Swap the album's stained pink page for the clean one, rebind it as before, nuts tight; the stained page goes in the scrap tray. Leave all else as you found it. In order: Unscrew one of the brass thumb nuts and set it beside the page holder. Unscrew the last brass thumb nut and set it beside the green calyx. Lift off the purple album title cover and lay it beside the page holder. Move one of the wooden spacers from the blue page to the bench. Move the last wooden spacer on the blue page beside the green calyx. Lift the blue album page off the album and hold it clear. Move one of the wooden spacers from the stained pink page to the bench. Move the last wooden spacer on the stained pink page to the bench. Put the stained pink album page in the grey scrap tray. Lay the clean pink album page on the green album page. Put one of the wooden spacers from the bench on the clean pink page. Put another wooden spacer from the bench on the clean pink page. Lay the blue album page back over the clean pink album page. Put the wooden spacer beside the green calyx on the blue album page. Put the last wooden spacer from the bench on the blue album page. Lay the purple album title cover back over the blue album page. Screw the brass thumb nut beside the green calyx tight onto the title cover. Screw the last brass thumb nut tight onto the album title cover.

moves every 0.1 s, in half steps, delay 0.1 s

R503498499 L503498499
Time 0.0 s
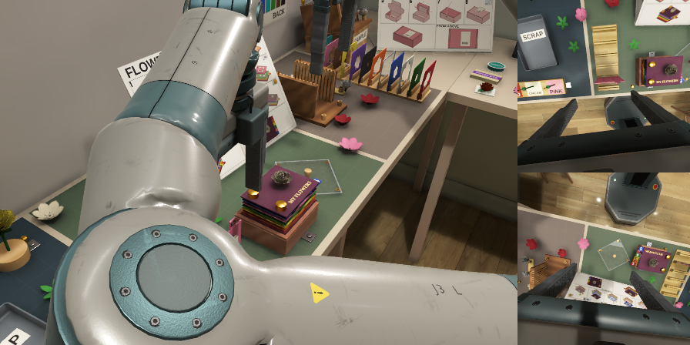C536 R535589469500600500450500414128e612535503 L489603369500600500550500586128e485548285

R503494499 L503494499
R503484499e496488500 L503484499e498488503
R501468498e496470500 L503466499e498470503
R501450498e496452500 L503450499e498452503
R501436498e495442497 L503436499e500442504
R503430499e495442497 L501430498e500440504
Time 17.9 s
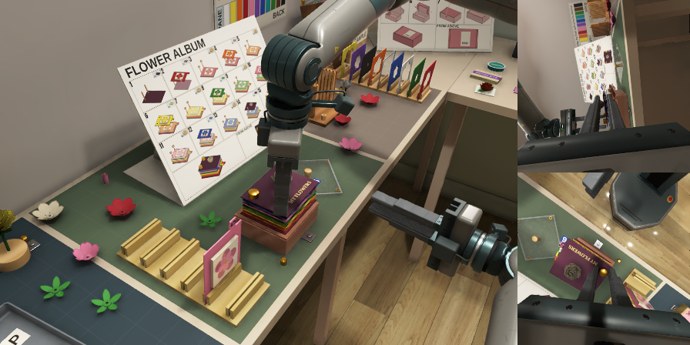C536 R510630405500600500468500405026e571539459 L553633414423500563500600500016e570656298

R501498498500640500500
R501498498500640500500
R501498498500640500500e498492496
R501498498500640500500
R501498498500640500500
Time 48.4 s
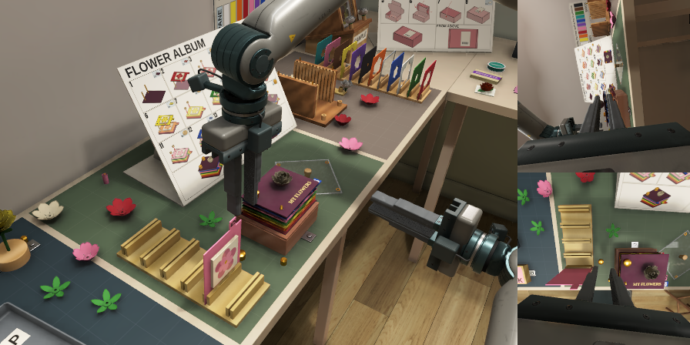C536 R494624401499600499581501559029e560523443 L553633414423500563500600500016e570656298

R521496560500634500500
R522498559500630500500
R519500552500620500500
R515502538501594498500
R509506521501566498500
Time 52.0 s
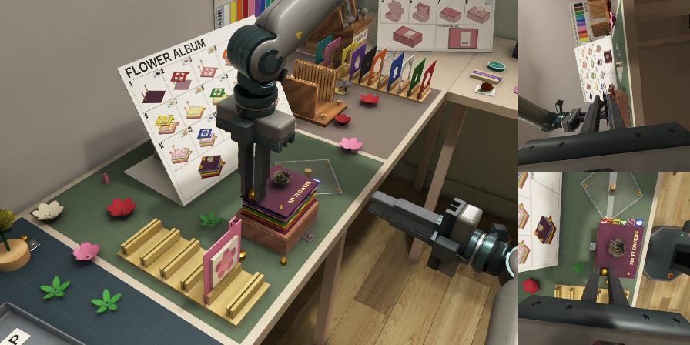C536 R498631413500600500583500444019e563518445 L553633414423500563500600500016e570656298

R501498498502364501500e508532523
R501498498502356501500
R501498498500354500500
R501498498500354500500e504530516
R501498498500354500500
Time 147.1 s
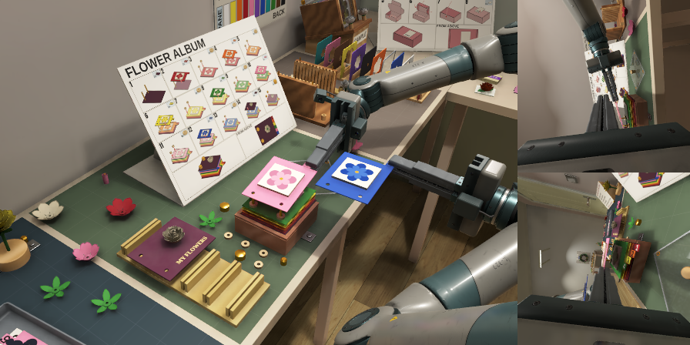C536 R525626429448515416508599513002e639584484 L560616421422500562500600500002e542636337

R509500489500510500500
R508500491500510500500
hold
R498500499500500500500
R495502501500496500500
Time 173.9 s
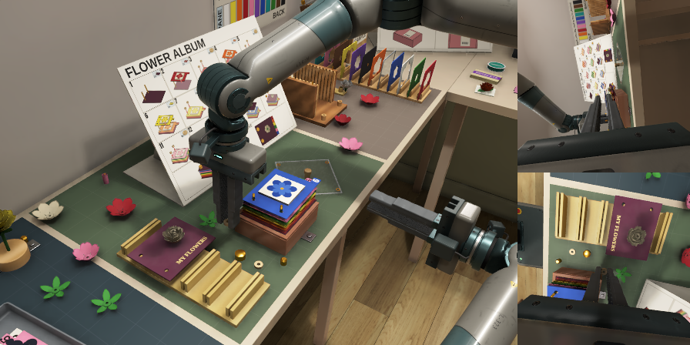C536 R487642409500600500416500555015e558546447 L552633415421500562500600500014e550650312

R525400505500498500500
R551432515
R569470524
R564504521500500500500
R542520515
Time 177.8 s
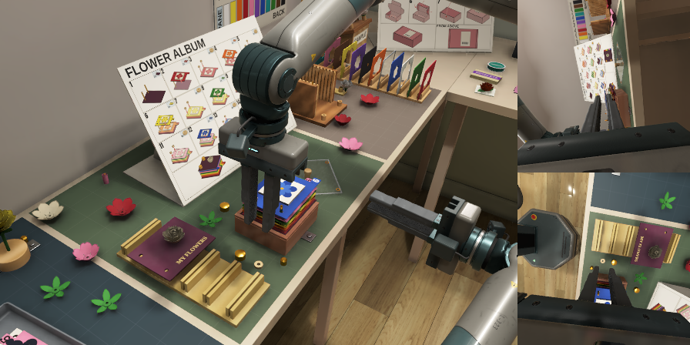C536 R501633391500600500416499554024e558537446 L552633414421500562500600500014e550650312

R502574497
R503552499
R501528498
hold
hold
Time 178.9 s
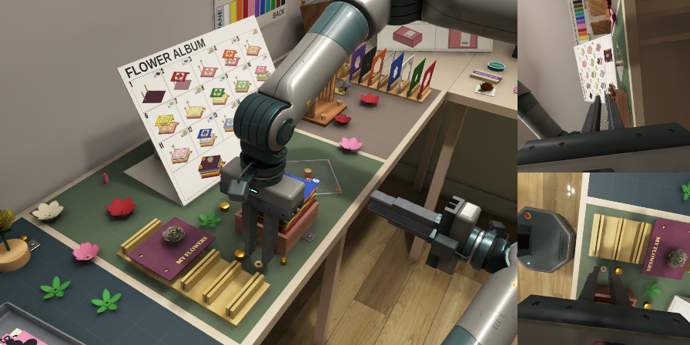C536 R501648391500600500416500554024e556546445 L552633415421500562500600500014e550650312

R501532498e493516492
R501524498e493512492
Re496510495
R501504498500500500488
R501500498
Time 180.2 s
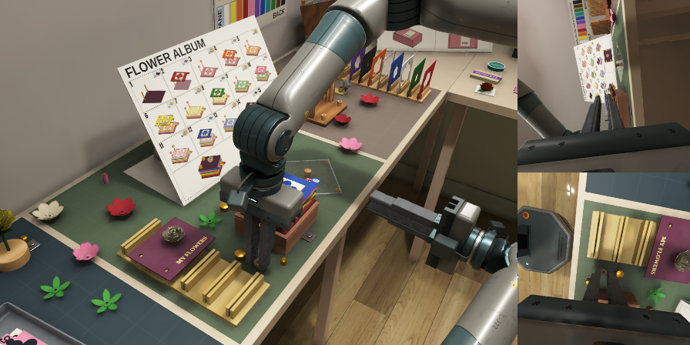C536 R501649391500600500416500554015e556546445 L552633415421500562500600500014e550650312

R503390499
R503382502
R516392521
R532410541
R549446567501502498500
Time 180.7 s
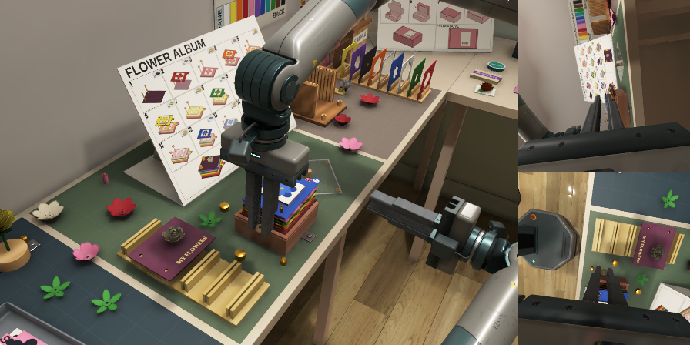C536 R502628393499600500416499554015e561532449 L552633414421500562500600500014e550650312

R557478581
R549508567
R531522543
R513522517
hold
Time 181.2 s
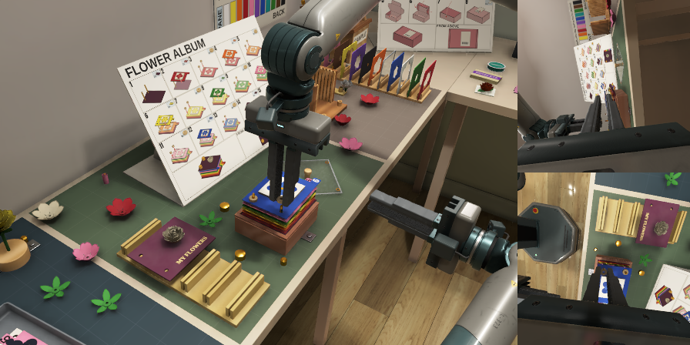C536 R510627405500600500416500555015e570531458 L553633415421500562500600500014e550650312

hold
hold
hold
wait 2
R502502497
R502506497
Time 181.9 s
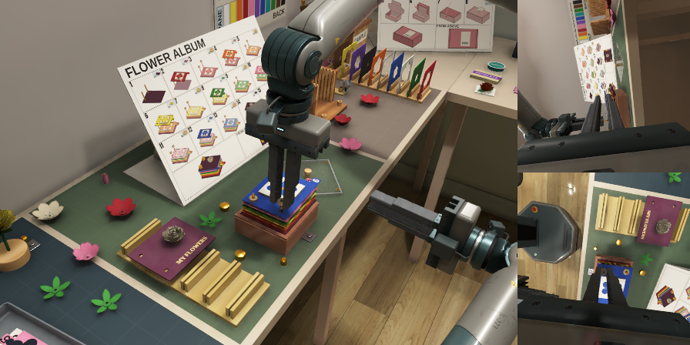C536 R511628406500600500416500555015e570532459 L552633415421500562500600500014e550650312

R502514497e494506494
R501520498
R501522498
R501520498
R501514498
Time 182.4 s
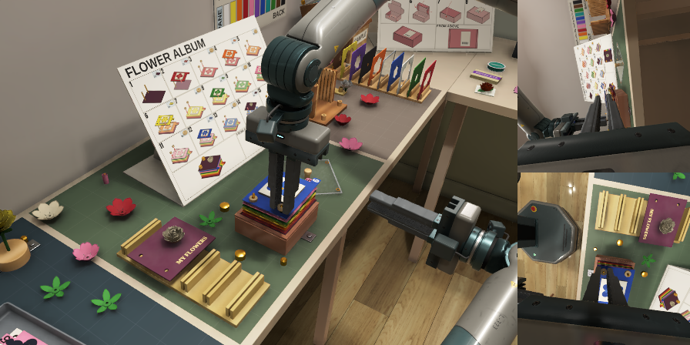C536 R511632405500600501416500555015e569533458 L552633415421500562500600500014e550650312

hold
hold
hold
R501500498500500500509
hold
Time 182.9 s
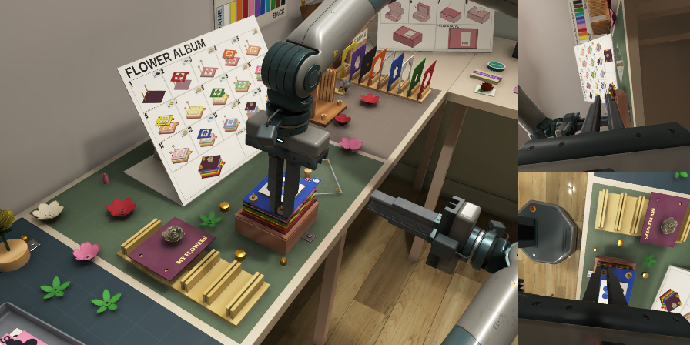C536 R511633405500600501416500555018e569534458 L552633415421500562500600500014e550650312

hold
hold
R501490498
R501480498
R495460497
R485438494
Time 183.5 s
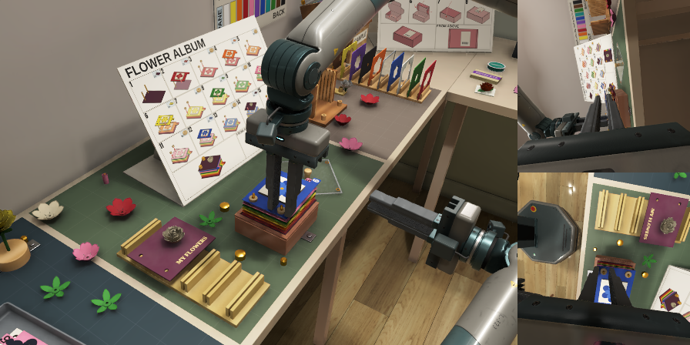C536 R511631405500600500416500555024e569533458 L552633415421500562500600500014e550650312

R458436490500500500508
R424454484
R392476480500500500514
R372492478
R366498476500500500506
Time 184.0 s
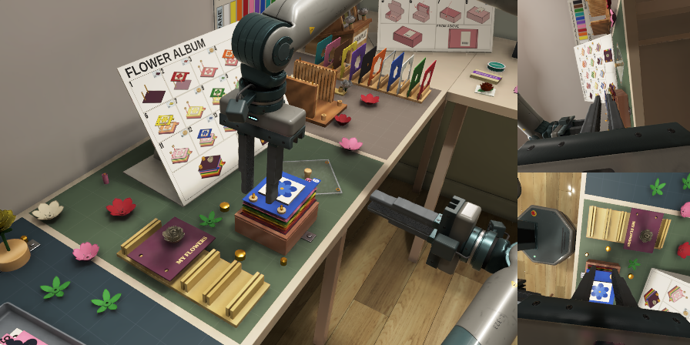C536 R498623403501600500416500555038e565531453 L553633415421500562500600500014e550650312

R366498476
R369500476501502503507
R372502478501502503500
R392520480
R423548486
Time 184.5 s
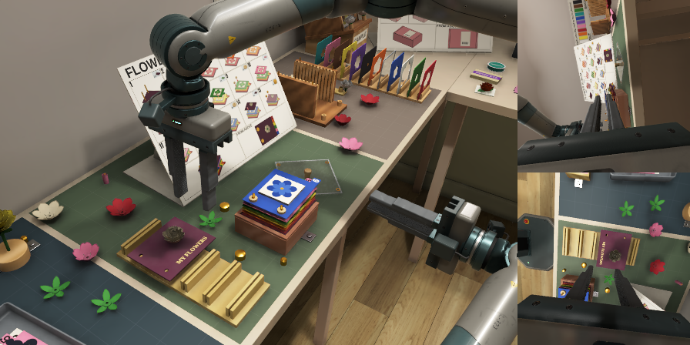C536 R471623399501600499417501555051e549539433 L552633415421500562500600500014e550650312

R458566492
R483564497
R496544500
R500522500
hold
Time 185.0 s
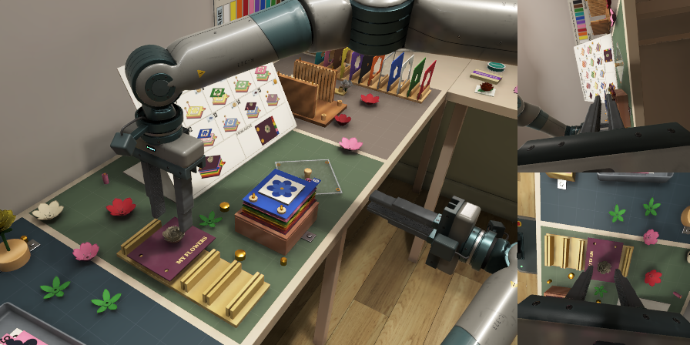C536 R463634398501600500417501555051e543549421 L552633415421500562500600500014e550650312

R503502499
hold
hold
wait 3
R504496500
hold
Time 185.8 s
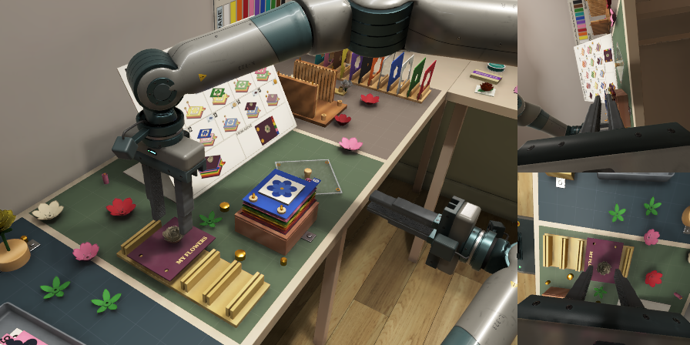C536 R463635398500600500417500555051e543550421 L552633414421500562500600500014e550650312

hold
hold
R503510499
R503522499
R503536499
R503540499
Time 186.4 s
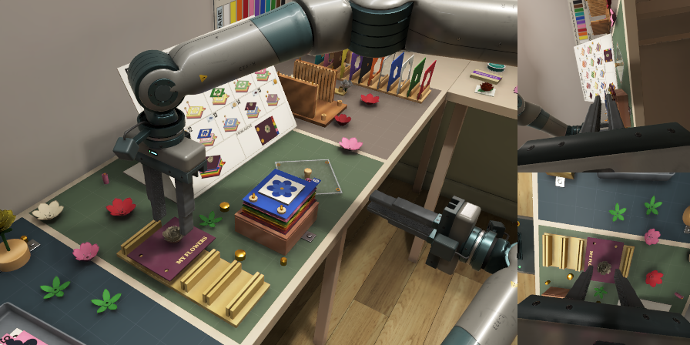C536 R463636398500600500417500555051e543550421 L552633414421500562500600500014e550650312

R503536499
R504528498
R503516499
R503506499500500500482
hold
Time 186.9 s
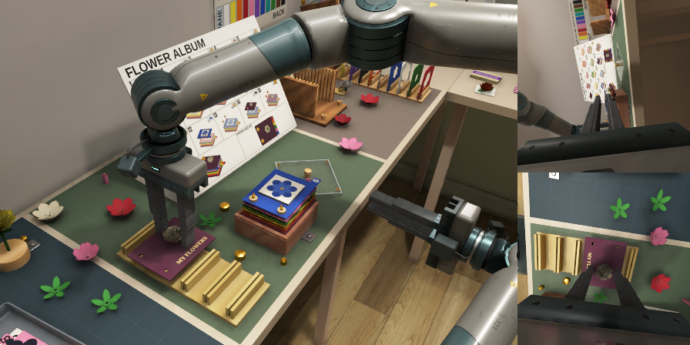C536 R463643398500600500417500555051e543555421 L552633415421500562500600500014e550650312

hold
hold
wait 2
R501488498
R501472498
R501444498
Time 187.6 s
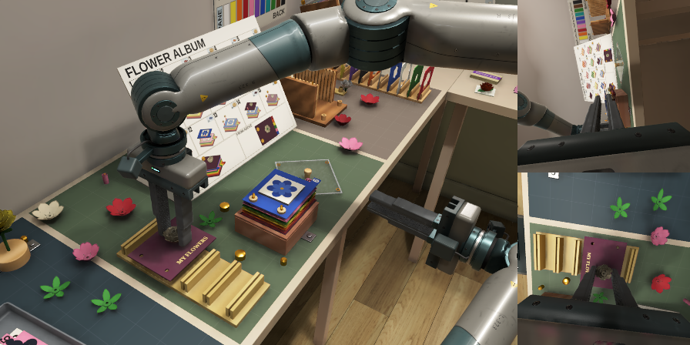C536 R463643398500600500417500555037e543555421 L552633415421500562500600500014e550650312

R503420499
R503400499e502436504
R507394504
R523408525
R543430550
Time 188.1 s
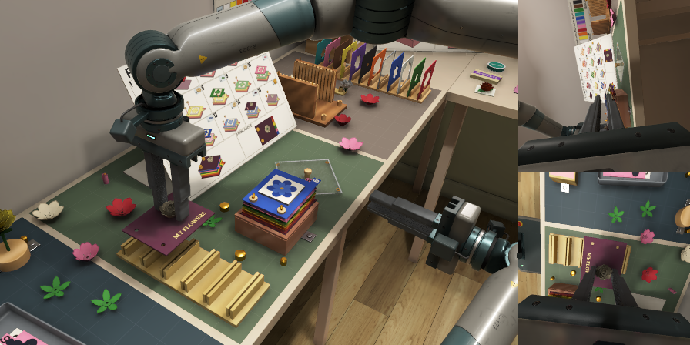C536 R464626398500600500417500555037e544545422 L552633414421500562500600500014e550650312

R563458580500500500500
R577478595
R587492598
R595496591
R607498575
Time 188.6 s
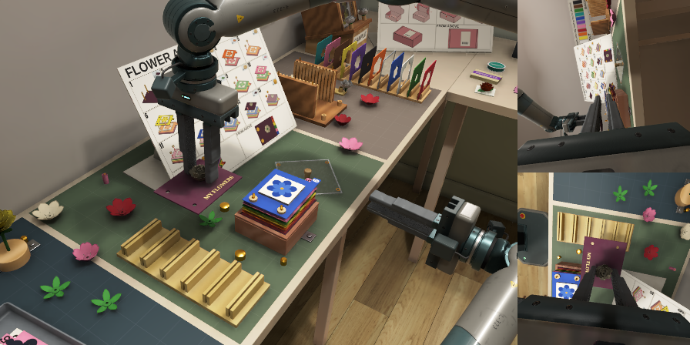C536 R477619414500600500417499555037e554536440 L552633415421500562500600500014e550650312

R621498555
R630498531499498497500
R631500513e587478577
R620512500e572486560
R599524497499498497500e557498546
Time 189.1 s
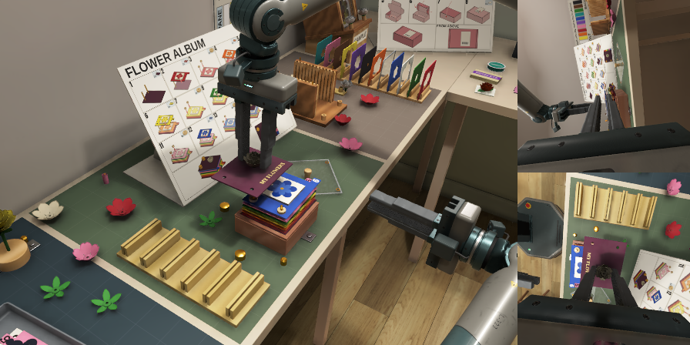C536 R501620424500600500416500555037e572531461 L553633415421500562500600500014e550650312

R566534494e532510528
R534534497
R512524495
hold
hold
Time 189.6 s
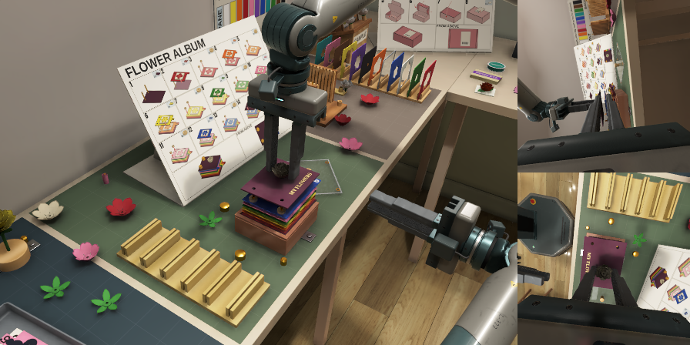C536 R511626423501600500416501554037e579532467 L552633415421500562500600500014e550650312

hold
hold
R501498498
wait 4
R500498496
hold
hold
R500500496
R500502496500502500500
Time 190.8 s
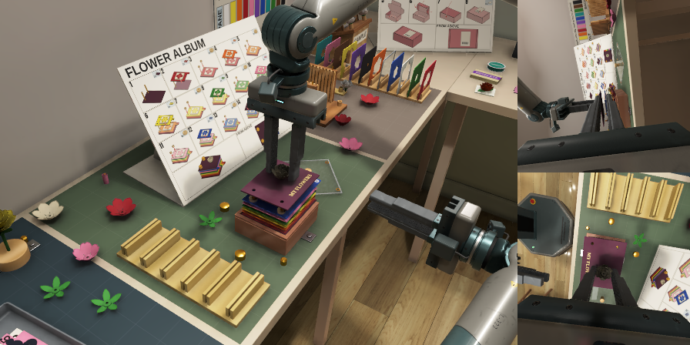C536 R511626423501600500416501554037e579532466 L552633415421500562500600500014e550650312

R500506496
R501508498
R501512498
R501516498
hold
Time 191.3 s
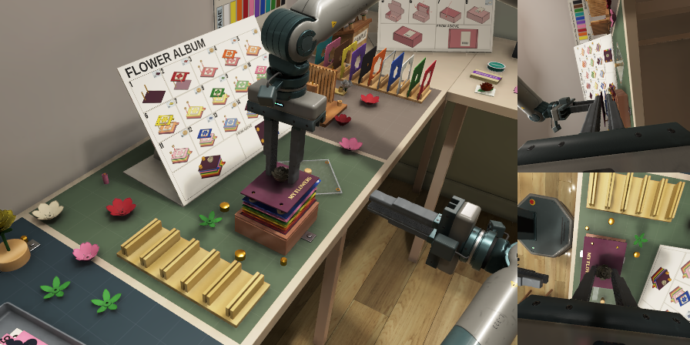C536 R511627423501600500416501555037e579533466 L552633415421500562500600500014e550650312

hold
hold
hold
hold
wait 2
R501500498502500501514
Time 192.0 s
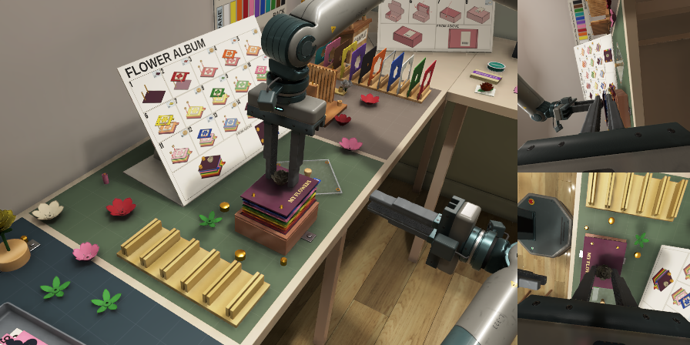C536 R511629423501600500416501555037e579534466 L552633415421500562500600500014e550650312

hold
hold
hold
R500494496
R500488496
R500480496
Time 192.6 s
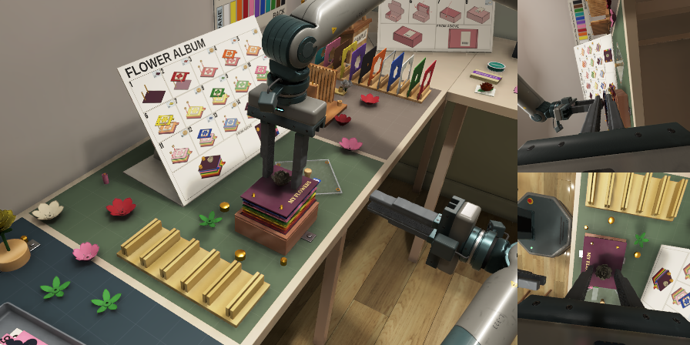C536 R511629423500600500416500555051e579534466 L552633415421500562500600500014e550650312

R501476498
R501472498499500502500 L495496497498500499500
R501470498 L483492497498500496500
R488470500499500502495 L462486494497500494496
R467470506 L436478491493500492500
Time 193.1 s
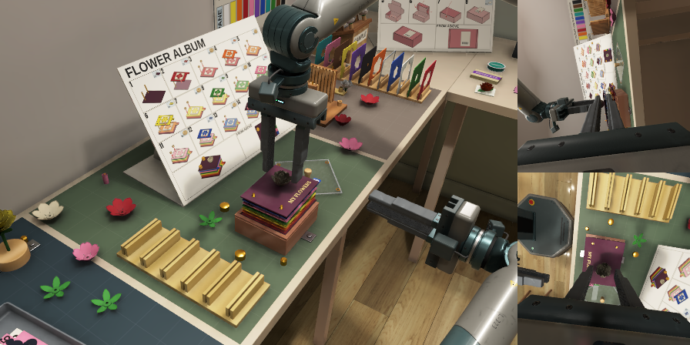C536 R511625423500600500416500555051e580532467 L552633415421501562501600500014e549650312

R433476512500500500490 L414470490491498488500e441484490
R400484518 L400466489487498486497e432480491
R380498521503498499492 L397466491488498484500e431476492
R371510523 L401472496489500487497e435476493
R392534519 L412480505493500489500e443476495
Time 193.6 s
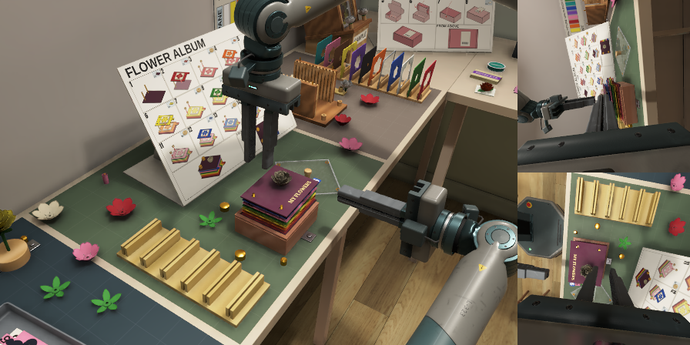C536 R497621426500600499416500555029e572533461 L535628413421512561509599493002e539647310

R431566511 L425492515e453480498
R469594505501500503500 L439498523e461480503
R492610502 L450504527
R499600502 L462508522
R501580498 L479510513
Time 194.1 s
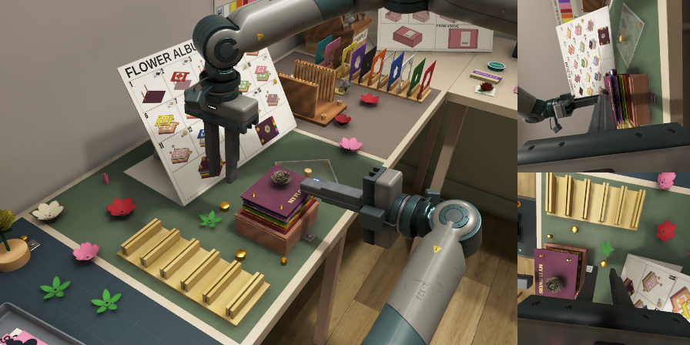C536 R483634429500600500416500554029e562544452 L520626416422518560514598489000e529643309

R501550498 L491514504
L500514500
L503514499
L503512499
L501512498
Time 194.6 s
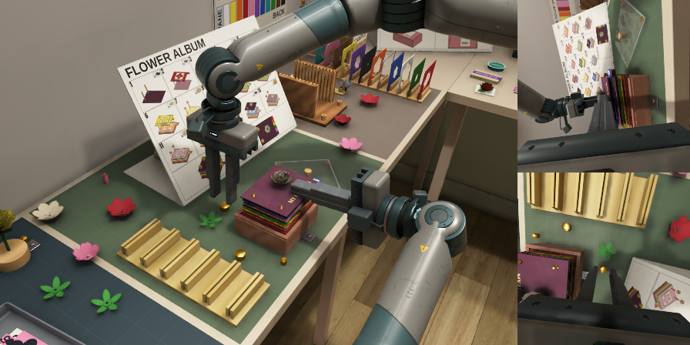C536 R483645429500600500416500554029e561551451 L517629418422517560514599490000e528643308

hold
hold
hold
hold
hold
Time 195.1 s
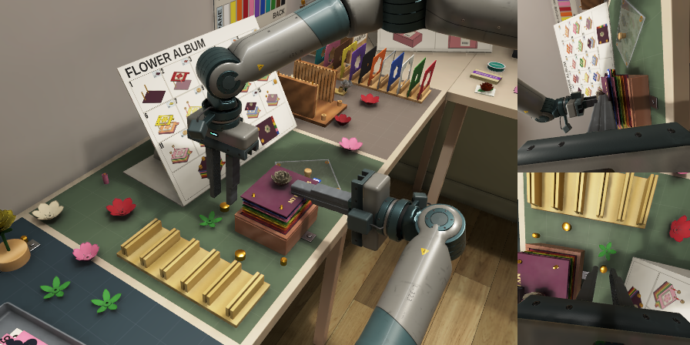C536 R483646429500600500416500554029e561551451 L517629418422516560513599491000e528643308

R500508500
R500516500
R502528501
R502532501
R502530501
R500524500
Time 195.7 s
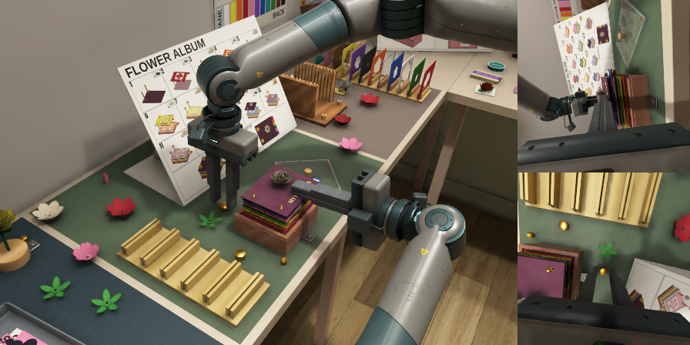C536 R483651429500600500416500554029e561554451 L517629418422516560513599491000e528643308

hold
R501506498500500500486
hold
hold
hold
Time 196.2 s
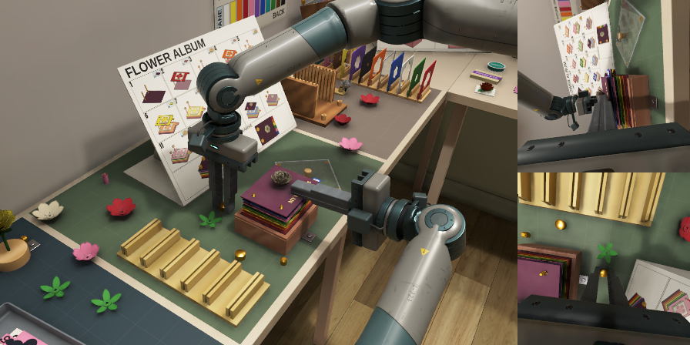C536 R483652429500600500416500554019e560555450 L517629418422516560513599491000e528643308

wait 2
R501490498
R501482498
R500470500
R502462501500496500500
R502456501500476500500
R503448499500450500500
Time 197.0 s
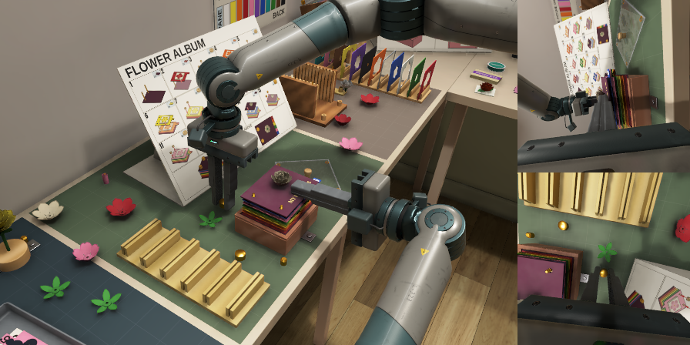C536 R483649429500600500416500554019e561553451 L517629418422516560513599491000e528643308

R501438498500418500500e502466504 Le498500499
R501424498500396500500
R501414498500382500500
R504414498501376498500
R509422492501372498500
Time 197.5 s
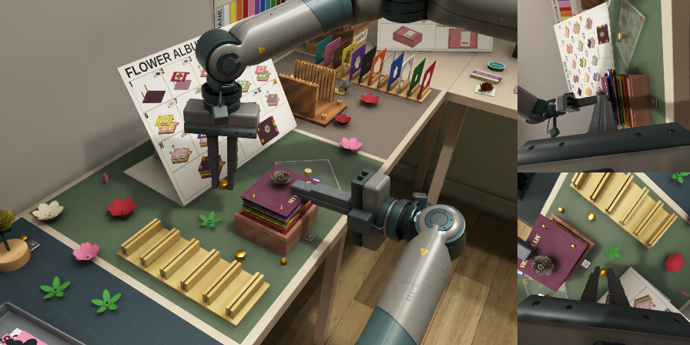C536 R483636429499600500400499503019e562546453 L517629418422516560513599491000e528643308

R518436480501370498500
R533456466500370500500
R547478451500372500500e516486516
R557490441498372499500
R559498437499374497500
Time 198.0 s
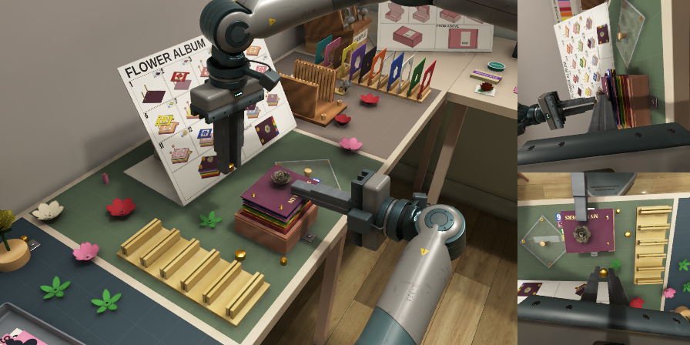C536 R487624424499600500436500423019e565541456 L517629418422516560513599491000e528643308

R553504443499378497500
R543514453500390500500
R530518469500414500500
R517518482500440500500
R507512492500466500500
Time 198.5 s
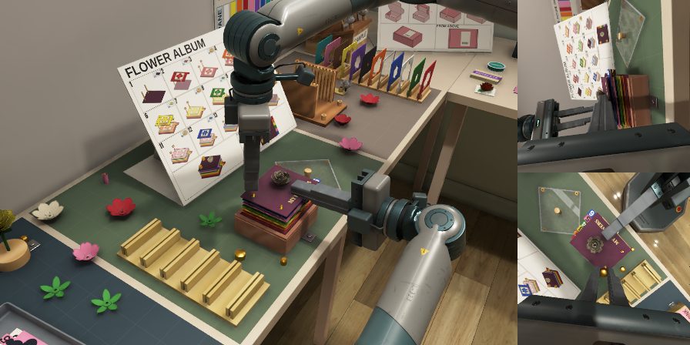C536 R497626414500600500512500401019e568541458 L517629418422516560513599491000e528643308

hold
R501502498
hold
hold
hold
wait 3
